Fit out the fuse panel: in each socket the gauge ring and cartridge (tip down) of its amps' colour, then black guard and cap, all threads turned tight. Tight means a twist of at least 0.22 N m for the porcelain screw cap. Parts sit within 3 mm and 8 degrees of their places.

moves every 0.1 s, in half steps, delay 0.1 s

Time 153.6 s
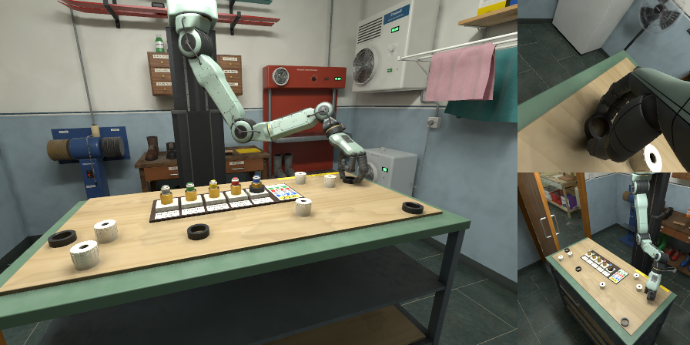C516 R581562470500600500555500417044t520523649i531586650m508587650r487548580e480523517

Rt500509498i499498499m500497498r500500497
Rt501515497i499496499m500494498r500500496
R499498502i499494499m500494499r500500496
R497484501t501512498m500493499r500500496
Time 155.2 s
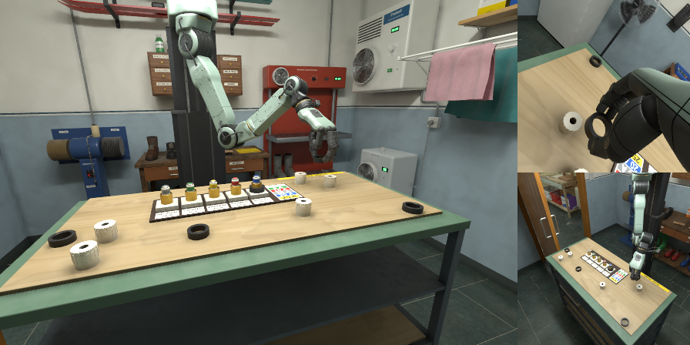C516 R547539457500600500551499414042t520525648i531586650m508587650r486551567e465530514

R407502462502506501500
R407500462499506502500
R407500462499506502500
R406500463
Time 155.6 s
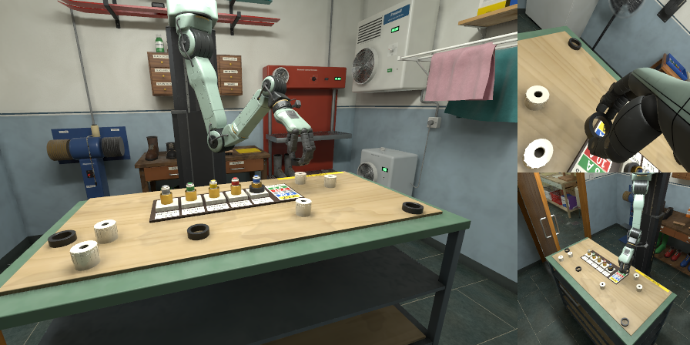C516 R526539448501600500547500412042t520525648i531586650m508587650r486551567e453533515

R407500462499504502500
R407502462499506502500
R407502462501506503500
R408502463
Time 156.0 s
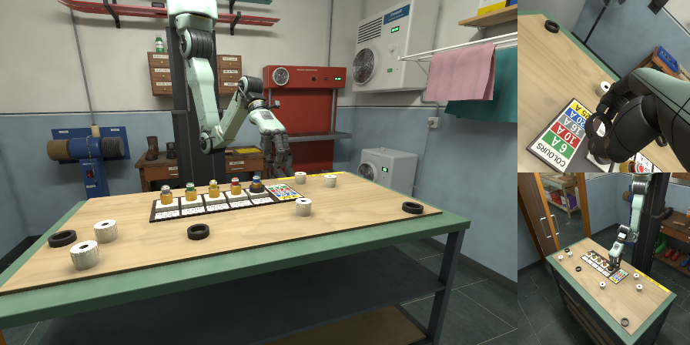C516 R505539440501600500544500410042t520525648i531586650m508587650r486551567e444535517

R410502464500504500500
R415506467
R427508471
R449510480
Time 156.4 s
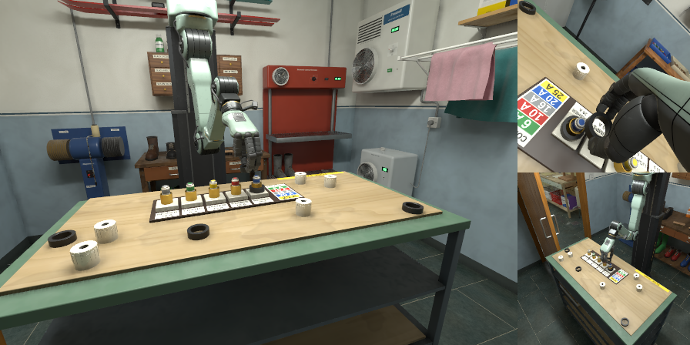C516 R485540432501600500542500409042t520525648i531586650m508587650r486551567e438536518

R472512488
R489508496
hold
R500500500499500502500
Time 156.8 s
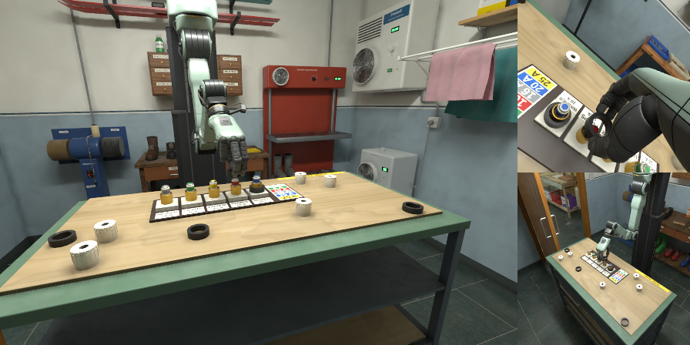C516 R478542429501600500542500409042t520525648i531586650m508587650r486551567e436536519

hold
R501502498
R503512499
R504522498
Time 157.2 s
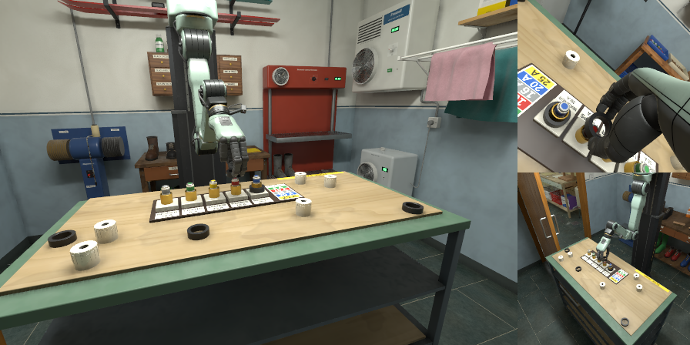C516 R477542429500600500542500409042t520525648i531586650m508587650r486551567e436536519

R501534498
R500542500
R500546500
R500544500
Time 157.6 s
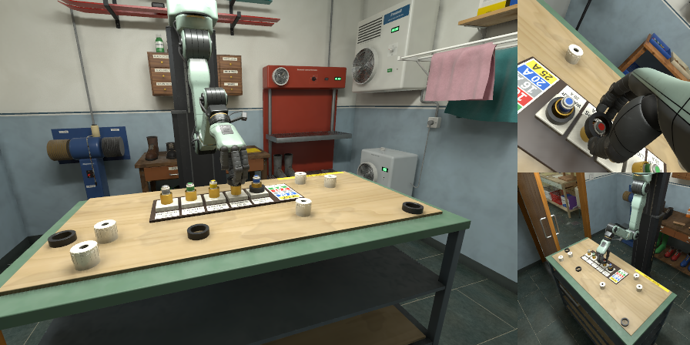C516 R478550428500600500542500409042t520525648i531586650m508587650r486551567e434537522

R500534500
R500520500
R500508500
hold
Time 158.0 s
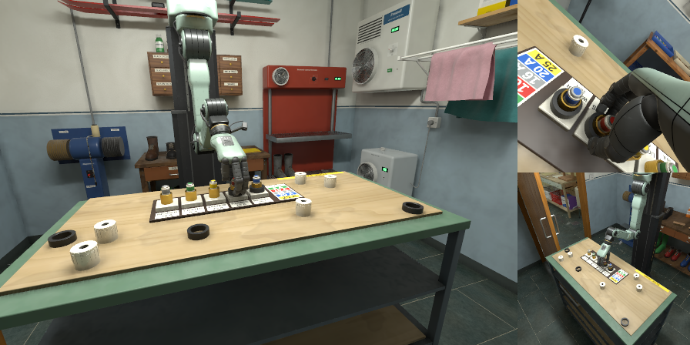C516 R478557428500600500542500409042t520525648i531586650m508586650r486551567e433537526

hold
R500502500500498500500t500506499i500497500m500497499
Rt500499500i500499500m500499500
R500502500500496500500i500501500m500501500
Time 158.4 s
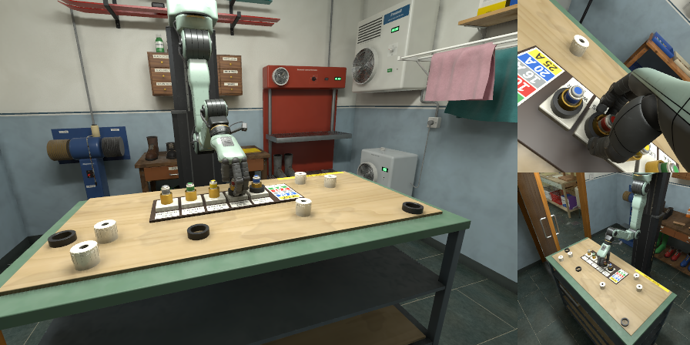C516 R478557428500600500542500409043t520524648i531586650m508586650r486551567e433537526

R500502500502496501500
R498502499502496501500t501500500i500502500m500502500
R500498500500496500500t500499500i500502500
R500482500t500495500i500506500m500506500r500500501
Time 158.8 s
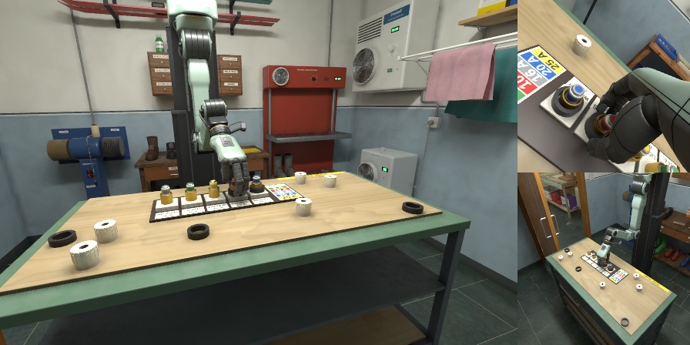C516 R478557428500600500545500411046t520523648i531587650m508588650r486551567e433537526

R500462500t499492500i500508500m500509500r500498506
R504436498i500508500m500508500r500497508
R511414497r500497508
R529406494500498500500r500499506
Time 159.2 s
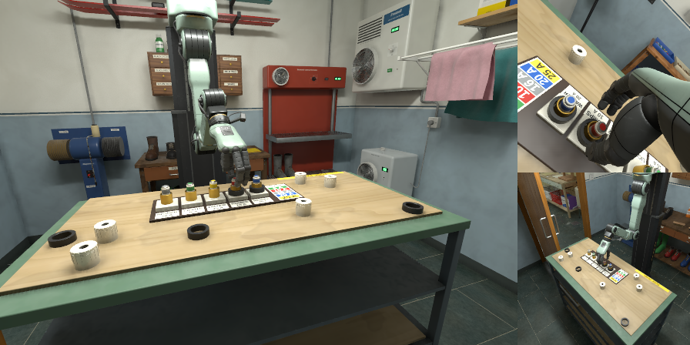C516 R478547428500600500545500411062t519515648i531596650m508597650r487549574e435537522

R549410491500496500500r500500504
R571428486500494500500r500501503
R589452482500494500500
R601476482501494498500r500500501
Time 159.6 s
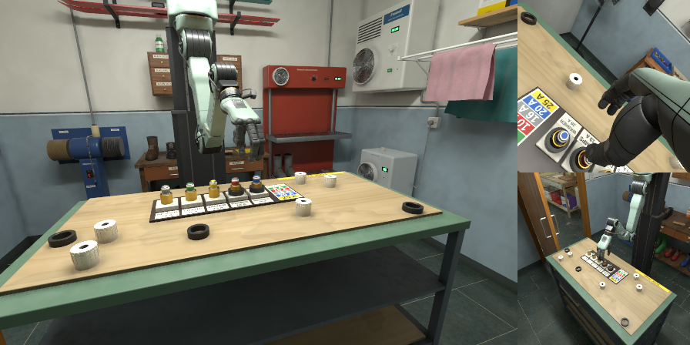C516 R491529426500600499548499412064t519515648i531597650m508598650r487549579e443533507

R603490482501492498500
R604496480498492499500
R604500480497492498500
R606500481498492496500
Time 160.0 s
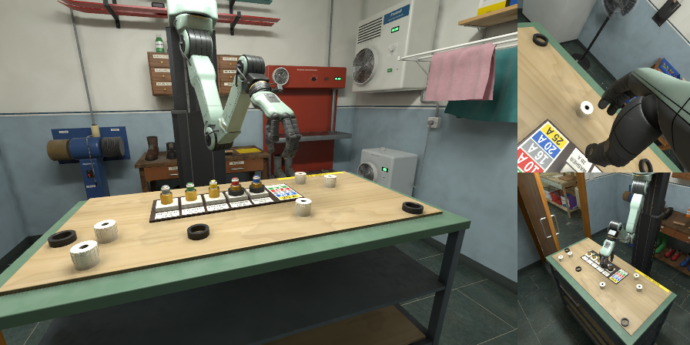C516 R514527422500600499553499415064t519515648i531597650m508598650r487548580e455528497

R606500481499492497500
R604500480499492497500
R604502480497492498500
R604502480497492498500
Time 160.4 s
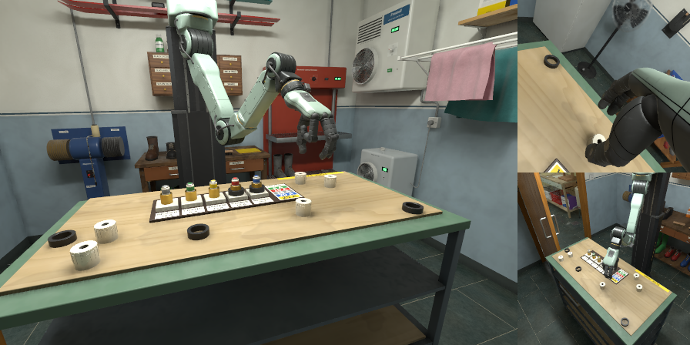C516 R538527417500600499558499419064t519515648i531597650m508598650r487548580e467521491

R604500480498492496500
R604500480498492496500
R604502480498492496500
R604500480498494496500
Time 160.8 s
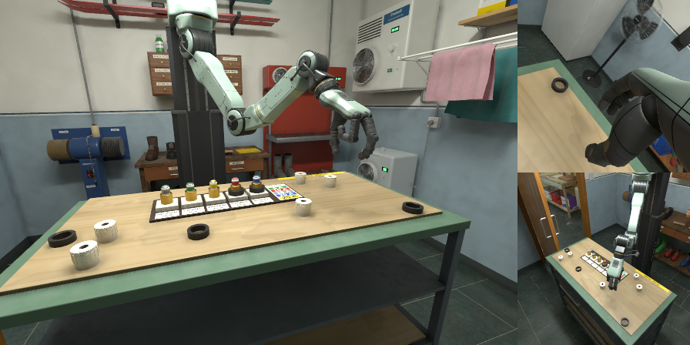C516 R561527413501600499563498423064t519515648i531597650m508598650r487548580e480512486

R602500481498494496500
R594502481498494496500
R586504483
R574504485498498496500
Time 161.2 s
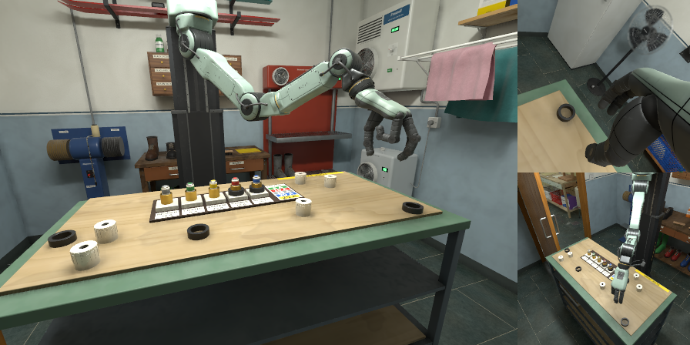C516 R583527409501600498567498425064t519515648i531597650m508598650r487548580e493498481

R561504487
R554506487
R549508487
R538512490
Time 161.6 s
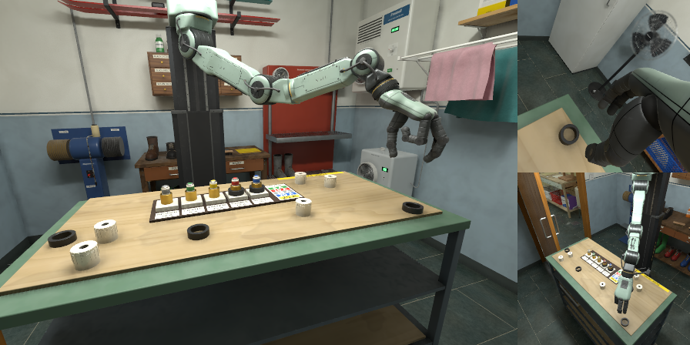C516 R597528407502600498567497426064t519515648i531597650m508598650r487548580e503483478

R525514494
R509510496498500499500
hold
R499500497
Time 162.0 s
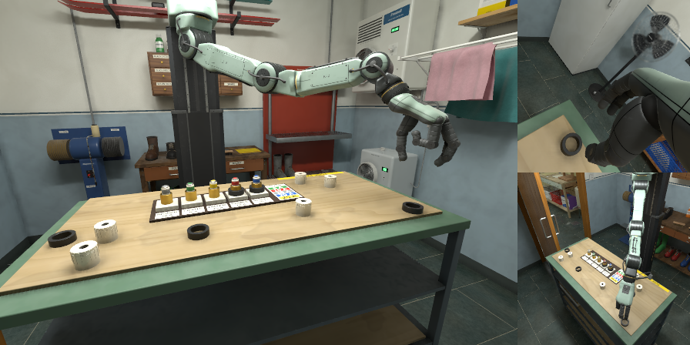C516 R602530406502600497567497426064t519515648i531597650m508598650r487548580e507474477

hold
hold
hold
hold
R500504500e499510502
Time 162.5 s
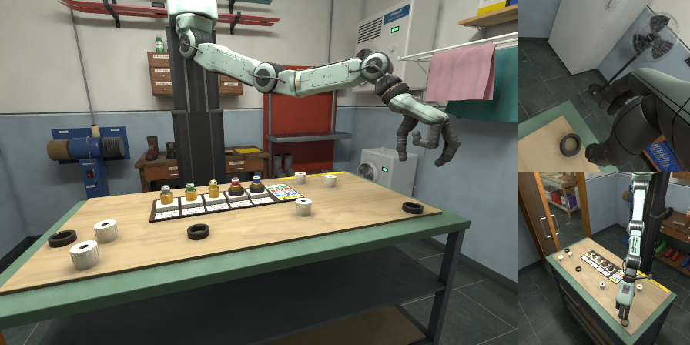C516 R602530405502600497567496426064t519515648i531597650m508598650r487548580e507474477

R500516500e499520502
R500530500e499534502
R500544500e500544500
R500554500e500546500
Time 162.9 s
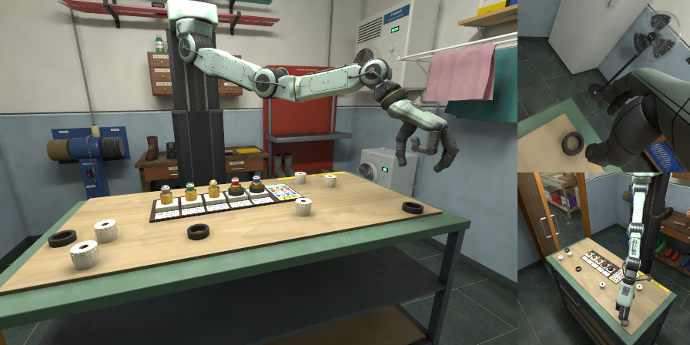C516 R602535405503600497567496426064t519515648i531597650m508598650r487548580e507478477

R500554500e500544500
R500548500e500544500
R498544499e500544500
R498542499e500544500
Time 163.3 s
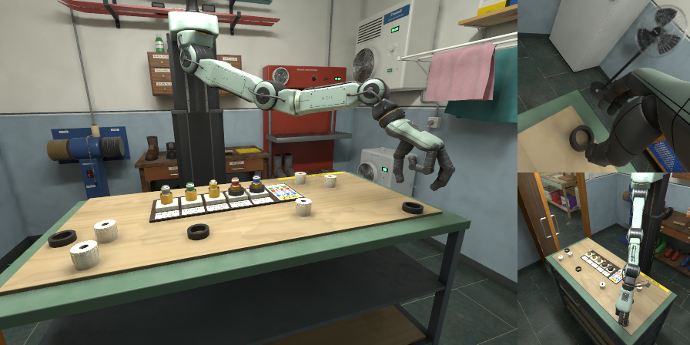C516 R602547405503600497567496426064t519515648i531597650m508598650r487548580e507488477

R500540500e500544500
R500532500e500544500
R500518500e500532500
hold
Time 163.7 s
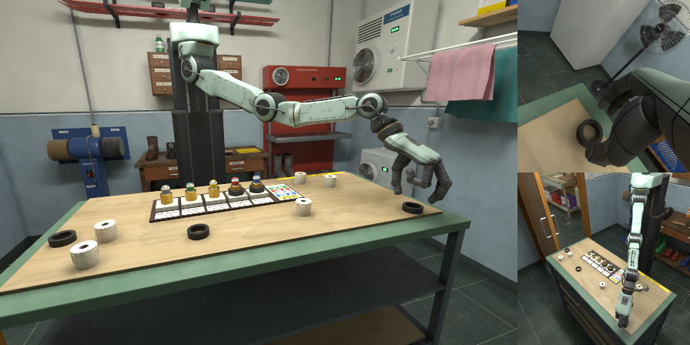C516 R602555405503600497567496426064t519515648i531597650m508598650r487548580e507498477

hold
R499500502
hold
hold
R499512502t500503500i500497500m500497500
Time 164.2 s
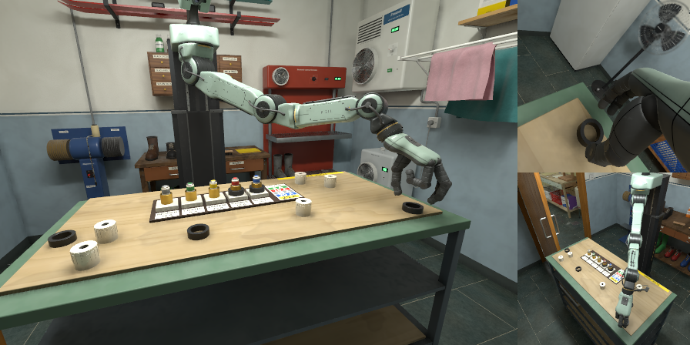C516 R602555405503600497567496426064t519515648i531597650m508598650r487548580e507500477

R499522502t500504500i499498500m500498500
R499528502t500501500i500499500
R500528500t500501500i500499500m500499500
R500524500t500506500i500497500m500496499r500500498
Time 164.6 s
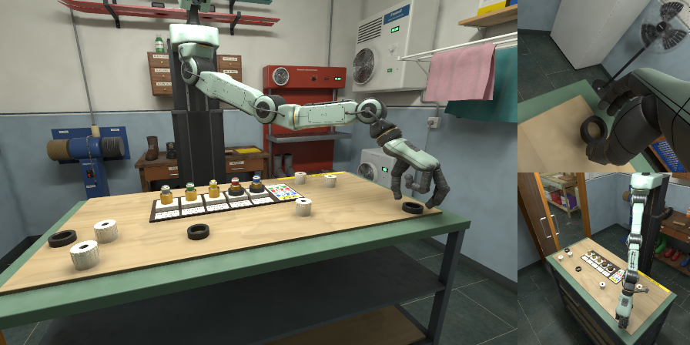C516 R602559406503600497567496426059t519517648i531595650m508596650r487548580e507500477

R500514500t500501500i500499500m500499500r501500500
Rr500500501
Rr500500501
hold
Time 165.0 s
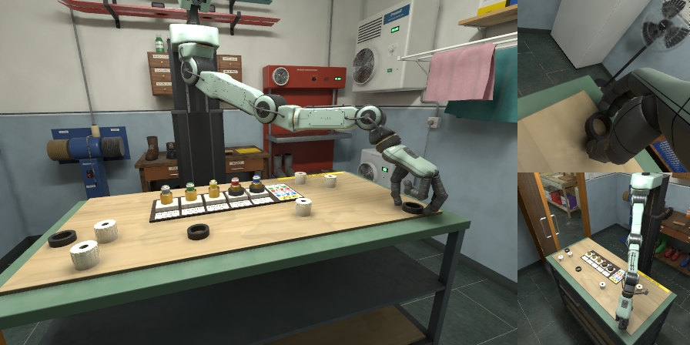C516 R602563406502600497567496426056t519519648i531594650m508594650r487548579e507500477

hold
Rt500503500i500497500m500496500
Rt500505500i500495500m500495500
Rt500505500i500495500m500495500
Rt500504500i500495500m500495500
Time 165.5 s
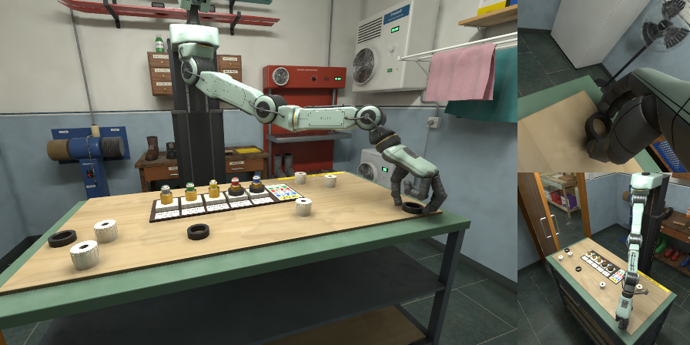C516 R602563406503600497567496426050t519521649i531591650m508590650r487548580e507500477

Rt500504500i500495500m500495500
Ri500495500m500495500
Rt500499500i500495500m500501500
Rt500504499i500499500m500498499
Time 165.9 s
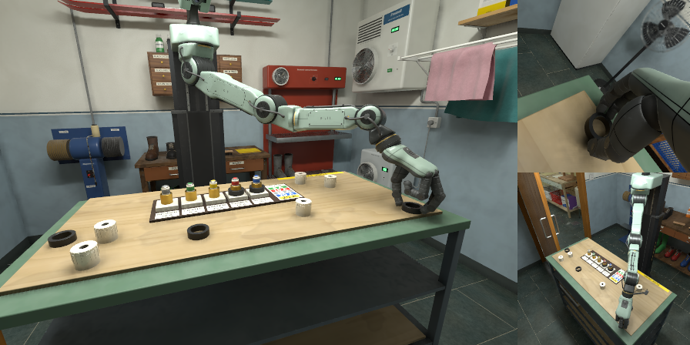C516 R602563406503600497567496426044t519523649i531586650m508586650r487548580e507500477

Rt501510498i499498499m500496498r500500497
Rt501515498i499496499m500493498r500500496
Rt501513498
Ri500494499r500500496
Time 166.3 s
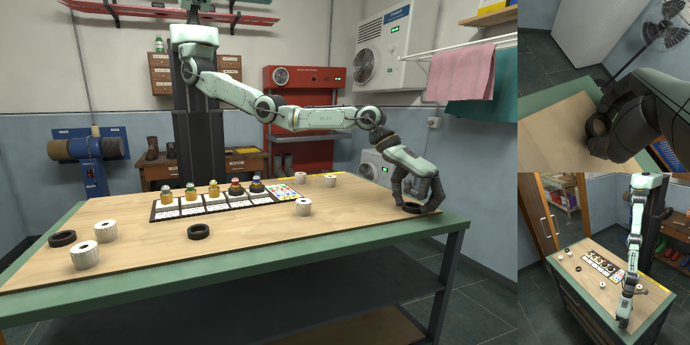C516 R602563406503600497567496426042t520525648i531586650m508587650r487548577e507500477

hold
Ri499494499r500500497
Rm499493498r500501497
R500496500
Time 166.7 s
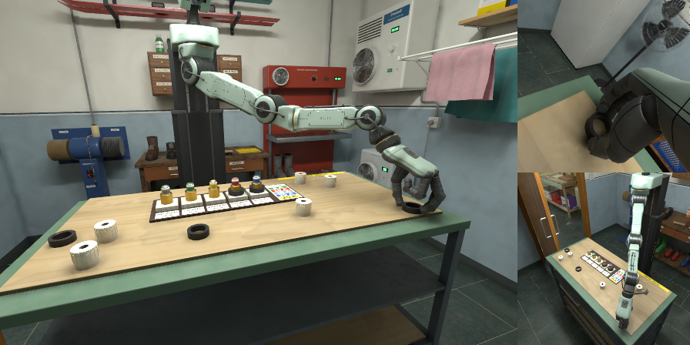C516 R602563406503600497567496426042t520525648i531586650m509587650r487549573e507500477

R500486500r500501497e500484500
R500470500e500468500
R500454500r500501497e499462502
R497450501e499464502
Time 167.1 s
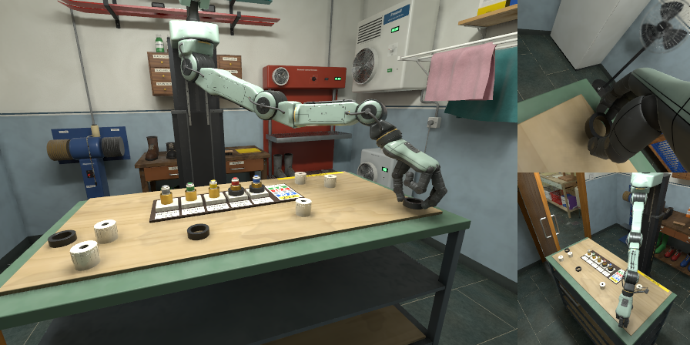C516 R602558406503600497567496426042t520525648i530586650m508586650r487550569e507497477

R500452500e499462502
R500462500r499501499e500462500
R500466500e500464500
R500466500e500466500
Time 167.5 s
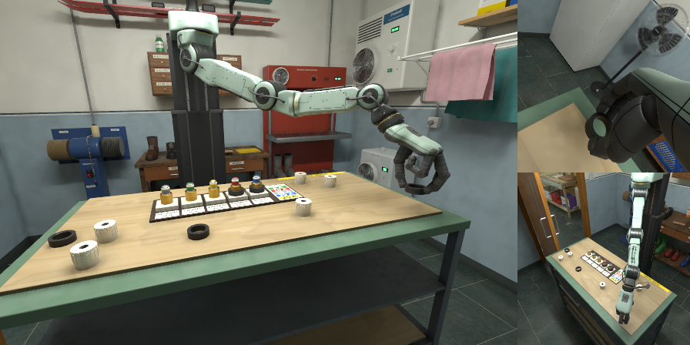C516 R602548406503600497567496426042t520525648i530586650m508586650r486551567e507488477

R499468502e500466500
R497464501e499464502
R500462500e500460500
R500470500e500460500
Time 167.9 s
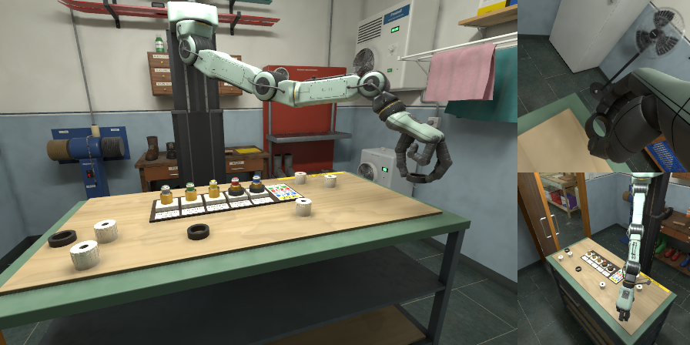C516 R602540406503600497567496426042t520525648i530586650m508586650r486551567e507481477

R500486500e500470500
Re500486500
hold
hold
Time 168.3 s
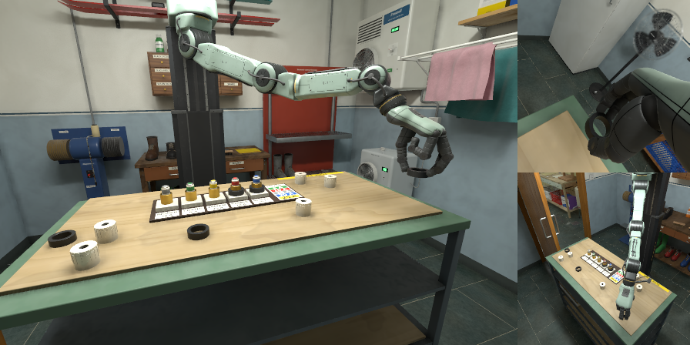C516 R602537406503600497567496426042t520525648i530586650m508586650r486551567e507474477

hold
R485496503
R467494504
R453498505
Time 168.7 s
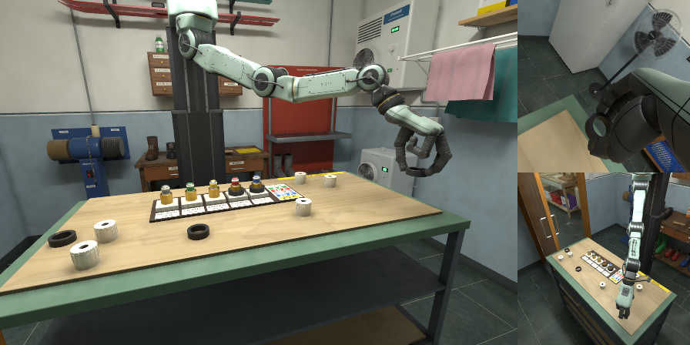C516 R600537406502600497567496426042t520525648i530586650m508586650r486551567e506477477

R448498507
R445500507
R435498508t500512498
R422500510502504501500
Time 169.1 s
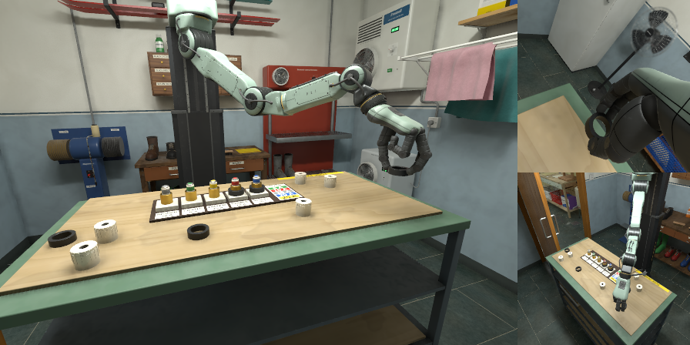C516 R588536407503600497567496426042t520525648i530586650m508586650r486551567e497493481

R412502511502506501500
R403500511500508500500
R398500512501510503500
R395500513501512503500
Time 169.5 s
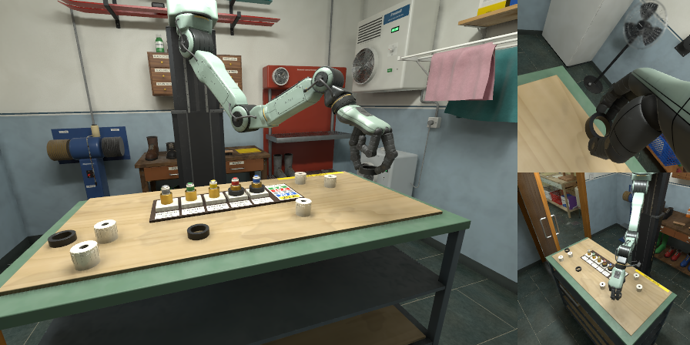C516 R568536410504600496563495423042t519525648i530585650m508586650r486551567e484508485

R395500513502514501500
R395502513502514501500
R396502511501514503500
R396502511502514504500
